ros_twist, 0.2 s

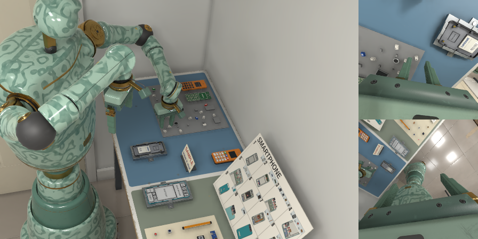R 347 -138 510, 0 0 -100, 0 -100 0, 110. L 354 319 64, -5 4 -100, -73 -68 1, 34. Base. Camera 761 -1052 1465, -18 70 -69, 95 31 7

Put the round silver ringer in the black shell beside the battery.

right_twist: {linear: {x: 0.000, y: 0.000, z: 0.000}, angular: {x: 0.00, y: 0.00, z: 0.00}}
right_gripper: {position: 0.110}
left_twist: {linear: {x: 0.066, y: 0.192, z: -0.012}, angular: {x: 0.08, y: 0.07, z: 0.21}}
left_gripper: {position: 0.034}
cmd_vel: {linear: {x: 0.000, y: 0.000}, angular: {z: 0.00}}
